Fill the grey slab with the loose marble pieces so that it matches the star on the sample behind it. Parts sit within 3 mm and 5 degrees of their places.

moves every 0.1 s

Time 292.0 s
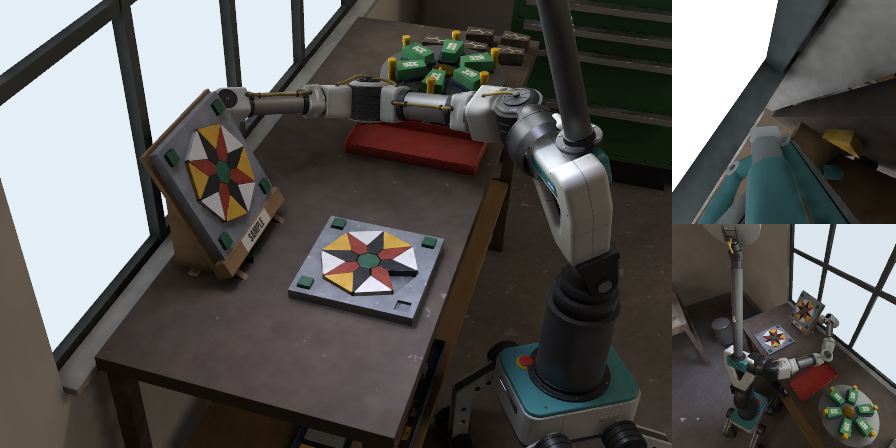C538 R407781616476538411597505476098t500579656i461468586m532482552e516754703

R501503482500497500500t500435542i522521425
R503504482500497498500i516519423
R504504483501498497500t500431542i516519424
R506505483501498496500t500438539i520519427
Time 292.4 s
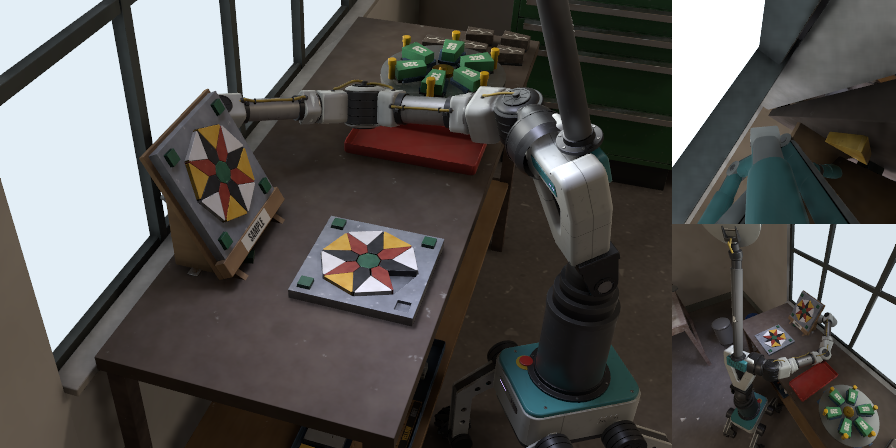C538 R408782610479538410598504479097t500578658i461468586m532482552e513755698

R507506485501497496500t500432541i522521425
R507507487502496498500t500439537i516519423
R506509490503496501500t500440538i516519424
R504509493504496504500t500433542i520519427
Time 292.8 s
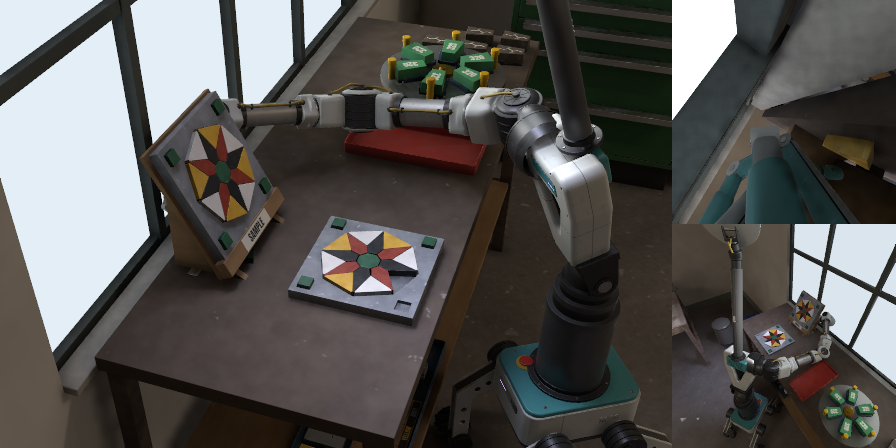C538 R410785606483541410598501482098t500579656i461468586m532482552e512755695

R503509496505496506500t500430544i522521425
R501507499505497506500t500430543i516519423
R500503503504499504500t500438538i516519424
R499500507503501502500t500432540i520519427e499496501
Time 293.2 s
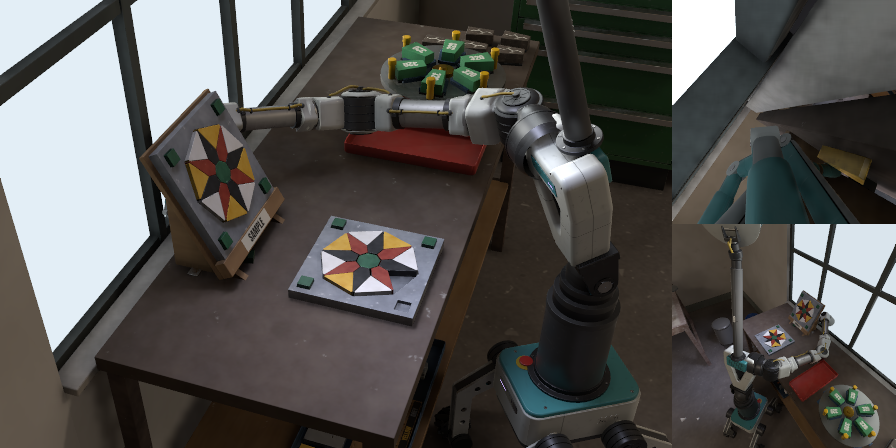C538 R410788606484544412599508486097t500578659i461468586m532482552e511756694

R499499511502503501500t500438537i522521425e499496504
R498499512t500439539i516519423
R498498513501504500500t500426545i516519424
R498498513500504500500t500419548i520519427
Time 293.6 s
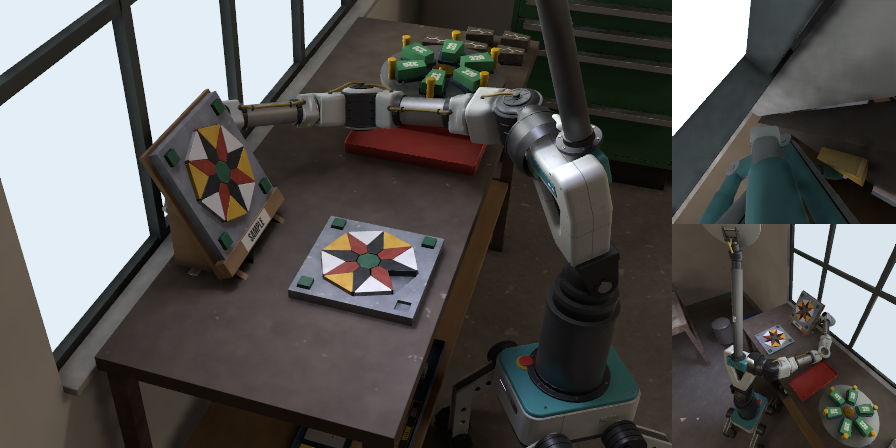C538 R409788609481545413598509483097t500578658i461468586m532482552e512754697

R498498512499504501500t500416547i522521425
R499499512497504501500t500421544i516519423
R499499512497504502500t500421543i516519424
R499499512496504502500t500422541i520519427
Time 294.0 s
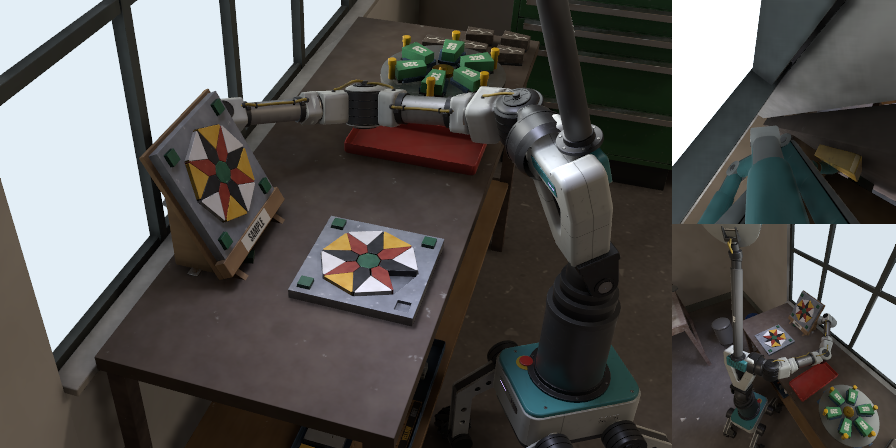C538 R407788613477544413597509478095t500575665i461468586m532482552e514755700

R499499511497504502500t500421541i522521425
R499499511497504502500t500422540i516519423
R499499512497505502500i516519424
R500500512497506502500i520519427
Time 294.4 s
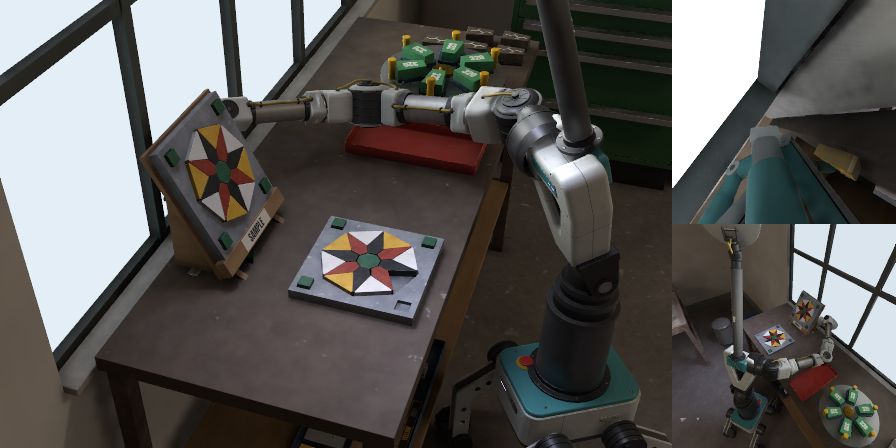C538 R406787616472540413596509473095t500574665i461468586m532482552e517757704

R500500513498506502500i522521425
R500500514499506501500i516519423
R500500513500506501500i516519424
R499499513501506501500i520519427
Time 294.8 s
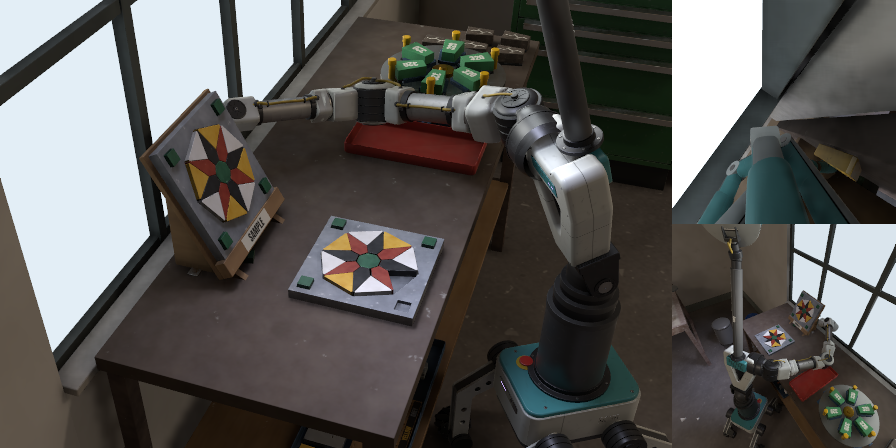C538 R405787621466539414594509467095t500575665i462468586m532482552e520757708

R499499512502506502500i522521425e507496510
R499498513504506503500i516519423
R499497513505506504500i516519424
R500496512506505504500t500421541i520519427
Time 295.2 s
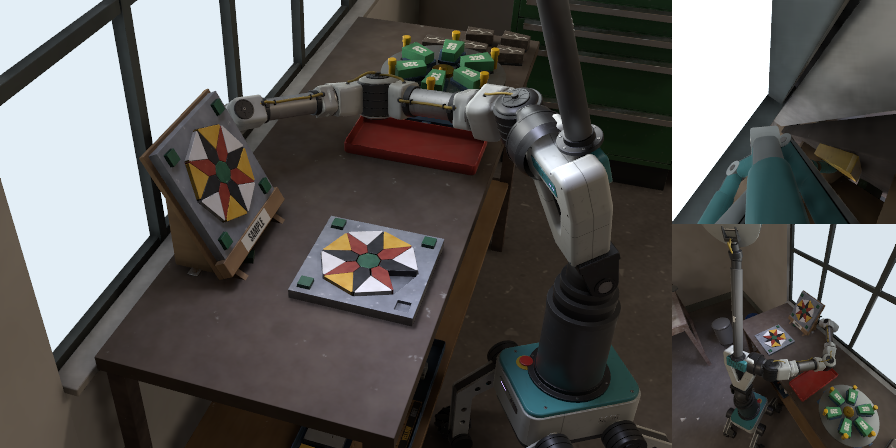C538 R404787625459541418591512461095t500575665i462468586m532482552e522755712

R500496511506504504500t500422540i522521425
R500495509505503503500i516519423
R501494506502504501500t500422539i516519424
R502492502500504499500t500422539i520519427
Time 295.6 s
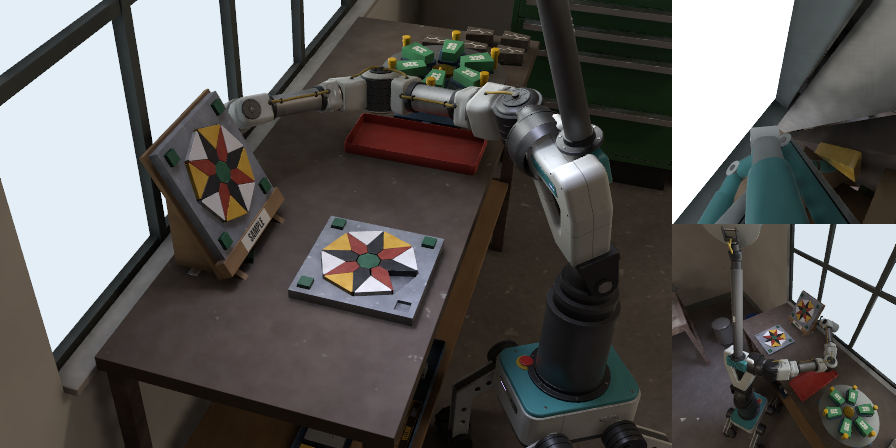C538 R404786629455544422589516457094t500574666i462468586m532482552e524753715

R503488500i522521425
R502486500t500437534i516519423
R502485499t500441532i516519424
R501487499501500501500t500442533i520519427
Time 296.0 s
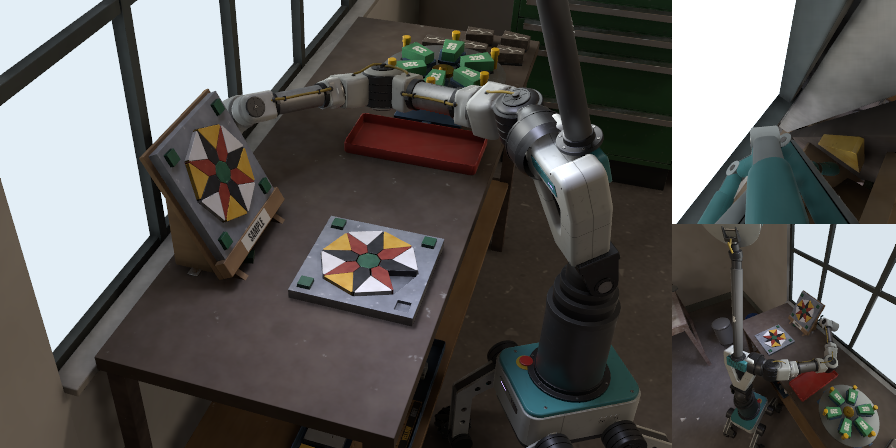C538 R404783629453544423588515455096t500577660i462468586m532482552e525752717

Ri522521425
Rt500434541i516519423
Rt500431542i516519424
Rt500439538i520519427
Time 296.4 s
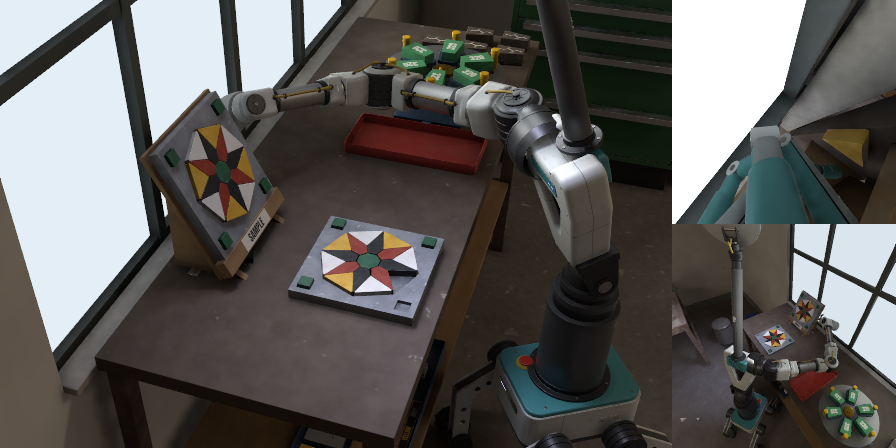C538 R404781629453544424588516455097t500579656i462468586m532482552e525751717

Rt500437539i522521425
Rt500437541i516519423
R501498499499501501500t500436542i516519424
R499498499498502502500t500436541i520519427
R497498500496505504500t500431542i522521425
R496498501495506505500t500440538i516519423
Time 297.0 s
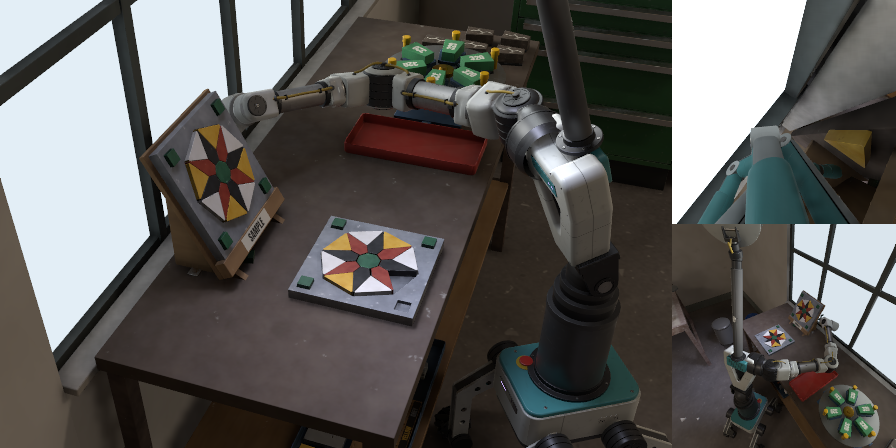C538 R403781629451542424587517453097t500578658i462468586m532482552e526752717

R495498501494507506500t500435540i516519424
R495498502494507506500t500442537i520519427
R496499501495506506500t500437539i522521425
R497500501496505506500t500439539i516519423
